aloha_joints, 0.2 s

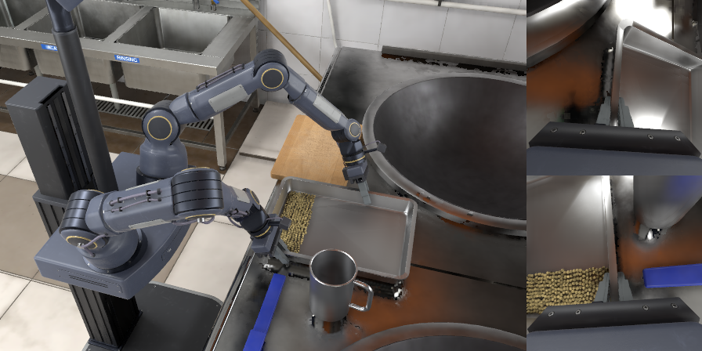R joints -9 61 24 111 67 -43 123, 470 31 28, 47 13 -87, 0 -99 -15, 12. L joints 12 58 -20 69 48 39 126, 650 325 26, 44 -35 -83, 0 -92 38, 11. Torso joints 531. Camera 712 -892 1142, -24 72 -65, 95 30 -2
[0.215, 1.014, -0.356, 1.213, 0.841, 0.678, 2.202, 0.10, -0.157, 1.071, 0.426, 1.940, 1.175, -0.743, 2.139, 0.11, 0.531]

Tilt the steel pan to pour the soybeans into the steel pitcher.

[0.237, 0.988, -0.337, 1.213, 0.854, 0.723, 2.202, 0.00, -0.194, 1.016, 0.431, 1.940, 1.299, -0.779, 2.042, 0.00, 0.531]
